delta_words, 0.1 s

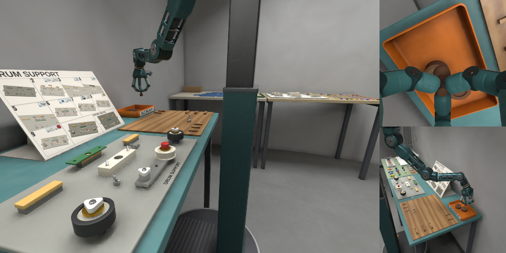R -327 110 1222, 0 100 0, 36 0 -93, 6, tips 0 -12 135, 10 6 135, -9 5 135. Base. Camera 234, 0 28 96, 100 1 0

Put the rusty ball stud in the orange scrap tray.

R down 13 close 6t500504498i495496496m505496496 B500500500
